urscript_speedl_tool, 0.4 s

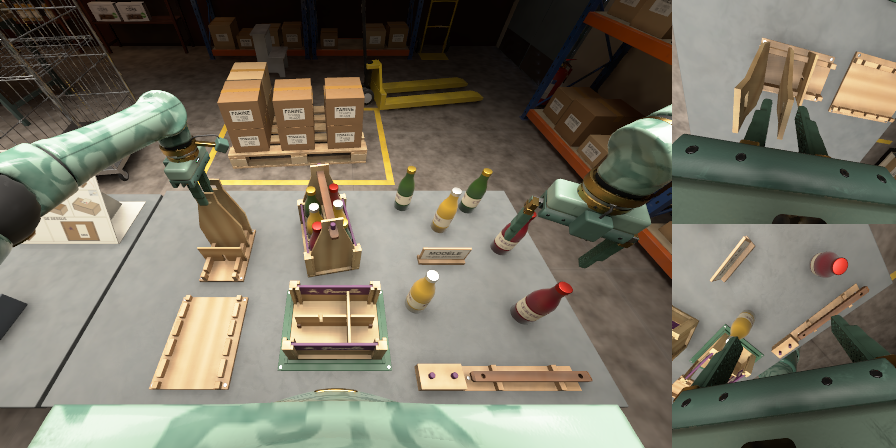R 377 383 253, 0 100 -1, 88 0 -48, 110. L -331 463 459, 0 100 -4, 1 -4 -100, 30. Base. Head 0 52. Camera 692, 0 78 62, 100 0 0

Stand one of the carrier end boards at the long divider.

speedl(in_tool([0.000, 0.000, 0.000, 0.00, 0.00, 0.00]), a=5) # right
rq_move(0) # right
speedl(in_tool([0.001, 0.002, 0.004, 0.00, 0.00, 0.00]), a=5) # left
rq_move(255) # left
set_base([0.000, 0.000, 0.000])
set_head([0.00, 0.00])
